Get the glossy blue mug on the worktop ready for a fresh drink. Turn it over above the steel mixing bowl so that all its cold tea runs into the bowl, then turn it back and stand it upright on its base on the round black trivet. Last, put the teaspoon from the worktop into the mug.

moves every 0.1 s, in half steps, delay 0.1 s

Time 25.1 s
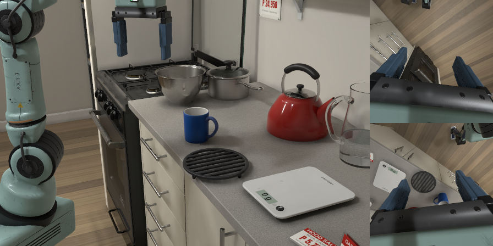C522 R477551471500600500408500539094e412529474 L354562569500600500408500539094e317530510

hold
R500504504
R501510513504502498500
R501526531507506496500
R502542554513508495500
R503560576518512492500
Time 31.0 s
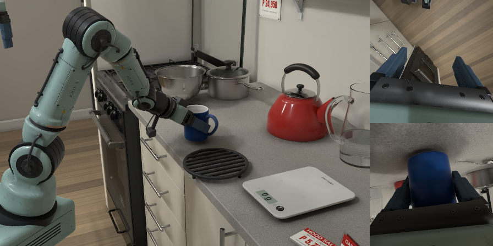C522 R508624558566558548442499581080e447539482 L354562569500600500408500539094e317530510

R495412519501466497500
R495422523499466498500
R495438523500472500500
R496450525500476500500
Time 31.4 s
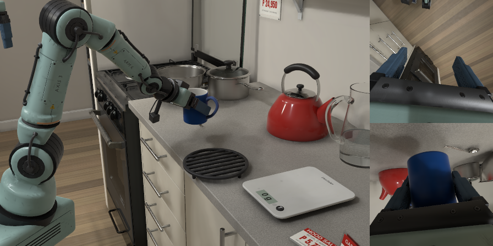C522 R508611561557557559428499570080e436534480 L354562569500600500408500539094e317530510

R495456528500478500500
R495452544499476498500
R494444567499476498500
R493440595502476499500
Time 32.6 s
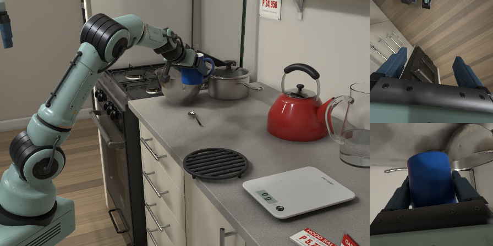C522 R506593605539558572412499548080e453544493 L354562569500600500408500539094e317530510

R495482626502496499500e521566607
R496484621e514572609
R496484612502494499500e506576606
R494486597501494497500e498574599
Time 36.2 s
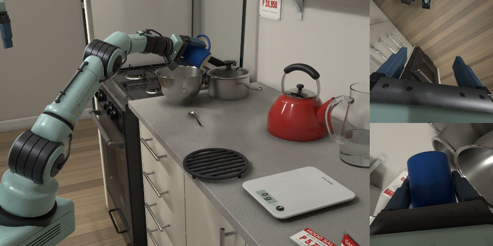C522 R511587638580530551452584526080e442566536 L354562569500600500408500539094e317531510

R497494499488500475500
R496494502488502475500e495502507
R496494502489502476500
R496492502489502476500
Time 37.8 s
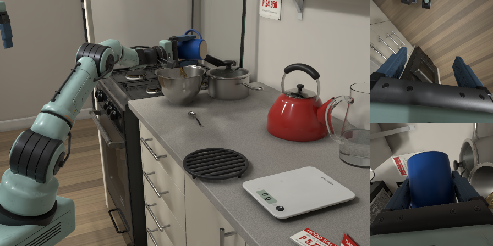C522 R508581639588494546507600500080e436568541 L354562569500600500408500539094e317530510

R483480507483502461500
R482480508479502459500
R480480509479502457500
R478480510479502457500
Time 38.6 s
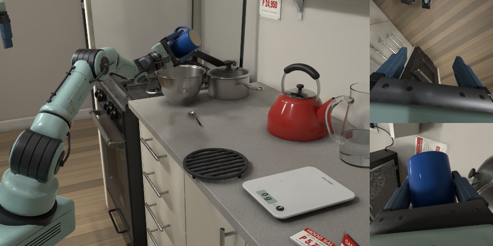C522 R501575642579464550551583479080e431572545 L354562569500600500408500539094e317530510

R480486509483502466500
R483490507487500473500
R489492504492500482500
hold
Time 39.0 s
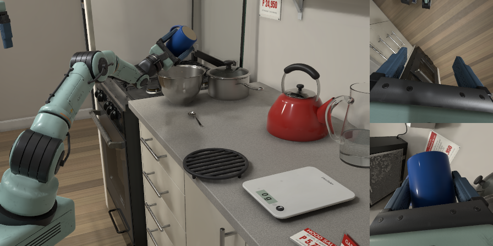C522 R498573643571454553566570471080e430574546 L354562569500600500408500539094e317530510

hold
hold
hold
hold
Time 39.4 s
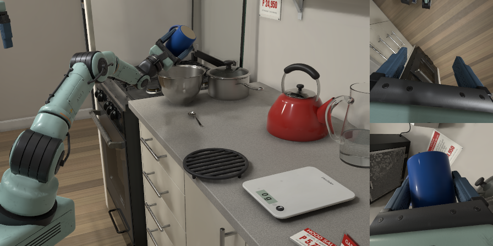C522 R497573643570453554568567471080e430575547 L354562569500600500408500539094e317530510

hold
hold
hold
hold
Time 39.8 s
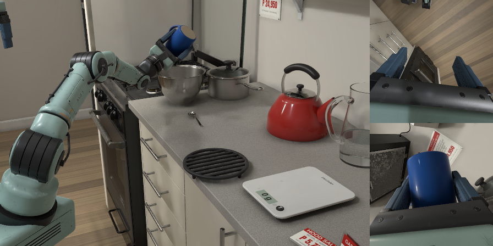C522 R497573643570453554568567471080e430575547 L354562569500600500408500539094e317530510

hold
hold
hold
R504500498502502504500
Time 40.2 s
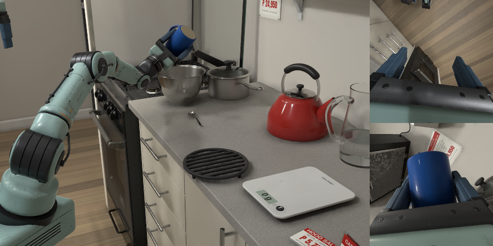C522 R497573643570453554568567471080e430575547 L354562569500600500408500539094e317530510

R509502495504502511500
R517508493513500527500
R525512488521498541500
R532520484529498557500
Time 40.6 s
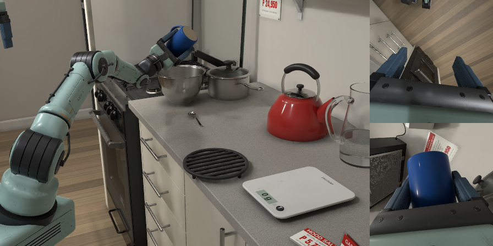C522 R499574643574457552561574473080e430574546 L354562569500600500408500539094e317530510

R538526481533498568500
R538530481535496576500
R536532482536496578500
R532532480538498577500
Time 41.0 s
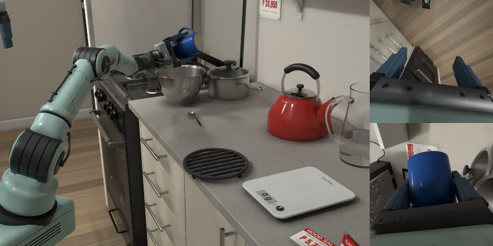C522 R505579640586480547528595490080e432571544 L354562569500600500408500539094e317530510

R531534474538502577500
R527534458540506576500
R527532442541512574500
R524528427541518571500
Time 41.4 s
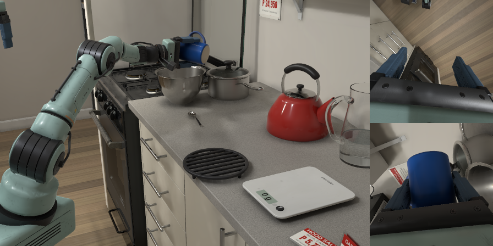C522 R510585635589509544484598512080e437566539 L354562569500600500408500539094e317530510

R522526419543524570500
R516522413544528567500
R513522408546532563500
R509520404549536560500
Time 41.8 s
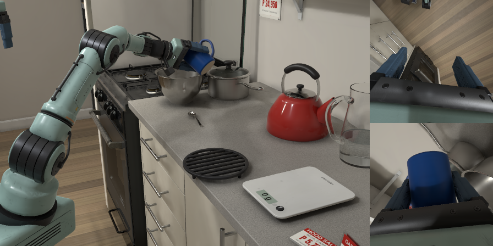C522 R514589621586535538451578539080e442558529 L354562569500600500408500539094e317530510

R508522402552540556500
R506520399553544551500
R505520397555548545500
R501518394555552538500
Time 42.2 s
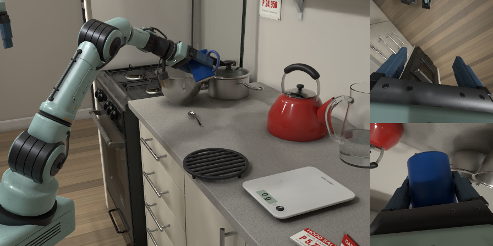C522 R515593605580551532444544570080e445550518 L354562569500600500408500539094e317530510

R501518390557556533500
R503520382550560525500
R507520373543566515500
R514520360527572508500
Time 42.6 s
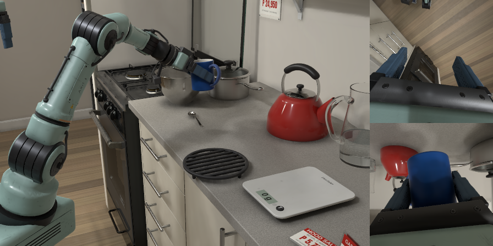C522 R516597584579557521470507595080e445542504 L354562569500600500408500539094e317530510

R517520349514576501500
R519520341504576500500
R517520337500576500500
R517520337500576500500
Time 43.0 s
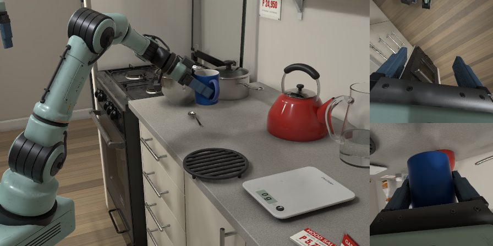C522 R518600562582557495507500600080e445541500 L354562569500600500408500539094e317530510

R516522338500574500500
R514524339497570499500
R515528341497564499500
R513534346497558499500
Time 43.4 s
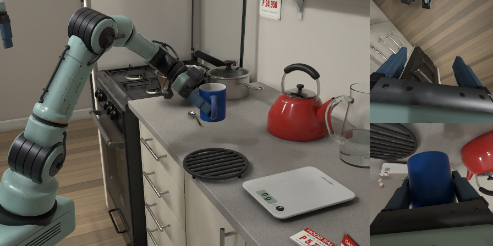C522 R521604535573558462546500589080e446541497 L354562569500600500408500539094e317530510

R512542356500548500500
R509552381500534500500
R508556411
R505554447
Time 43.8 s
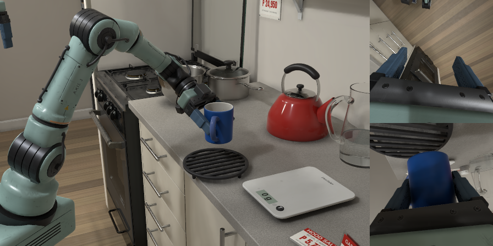C522 R523611512560557445568500573080e448541493 L354562569500600500408500539094e317530510

R502546471
R500534488
R500522496
hold
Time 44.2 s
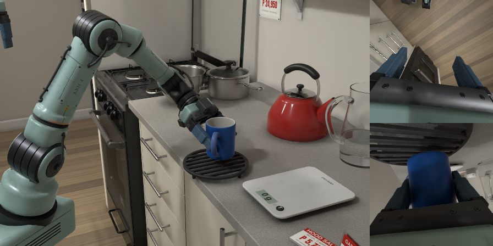C522 R524619507559557444569500572080e449542494 L354562569500600500408500539094e317530510

hold
hold
hold
R500502500498500501500
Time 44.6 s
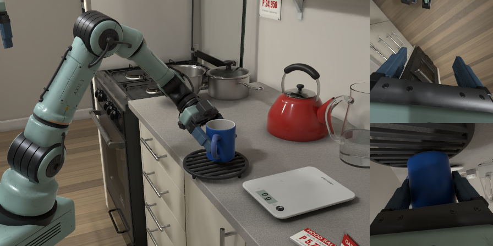C522 R524620507559557444569500573080e449542494 L354562569500600500408500539094e317530510

R500506500
R500512500
R500512500
R498514501
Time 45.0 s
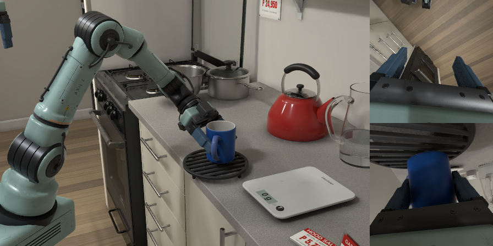C522 R524621507559557443569501572080e450542495 L354562569500600500408500539094e317530510

R498514501
R498514501
R500514500
R500498500
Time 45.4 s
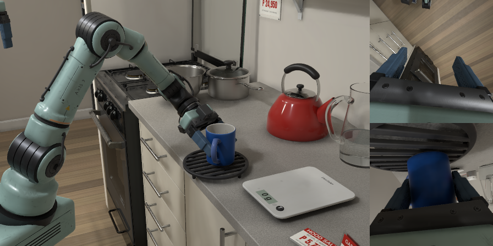C522 R524623507559557443569500572080e450543496 L354562569500600500408500539094e317530510

hold
hold
hold
hold
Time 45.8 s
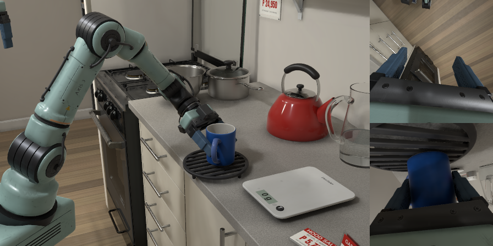C522 R524623507559557443569501573080e450543496 L354562569500600500408500539094e317530510

hold
R500500500500500500514
hold
hold
